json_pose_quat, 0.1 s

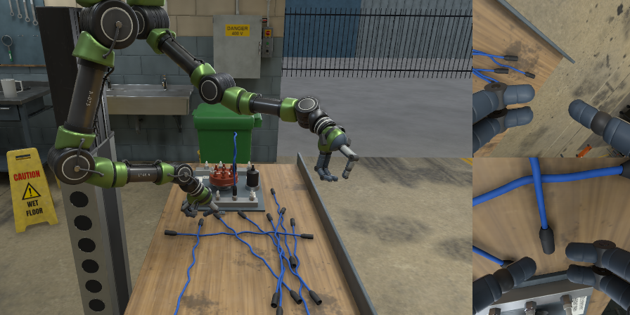R 279 -26 58, -7 40 -91, -99 4 9, 26, tips 0 -22 129, 12 21 130, -12 21 131. L 703 -298 335, 14 -53 -83, 52 -68 52, 30, tips 0 24 130, 12 -23 131, -12 -23 131. Base. Camera 409 -1196 750, 1 93 -36, 100 0 1
{"right": {"position": [0.279, -0.026, 0.058], "rotation": [0.114, -0.670, 0.713, 0.172], "gripper": 0.026, "thumb": [0.000, -0.022, 0.129], "index": [0.012, 0.021, 0.130], "middle": [-0.012, 0.021, 0.131]}, "left": {"position": [0.703, -0.298, 0.335], "rotation": [0.288, 0.915, 0.281, -0.012], "gripper": 0.030, "thumb": [0.000, 0.024, 0.130], "index": [0.012, -0.023, 0.131], "middle": [-0.012, -0.023, 0.131]}, "base": [0.000, 0.000, 0.000]}

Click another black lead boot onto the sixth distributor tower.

{"right": {"position": [0.280, -0.026, 0.055], "rotation": [0.115, -0.670, 0.713, 0.171]}, "left": {"thumb": [0.000, 0.025, 0.129]}}
